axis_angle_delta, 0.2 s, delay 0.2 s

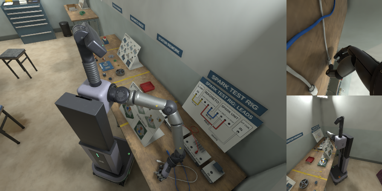R -175 -474 16, -4 65 -76, -100 -6 0, 13, tips 14 22 91, 14 57 92, 5 37 62, -8 34 55. Base. Camera -432 -428 986, 66 19 -73, 30 -95 3

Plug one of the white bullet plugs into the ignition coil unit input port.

position: -0.1 0.0 -1.5; rotation: -0.42 0.49 0.77 0.7; gripper: 1.3; thumb: -0.1 -0.1 0.0; index: 0.0 0.0 0.0; middle: 0.0 0.0 0.0; ring: 0.0 0.0 0.0
base: 0.0 0.0 0.0
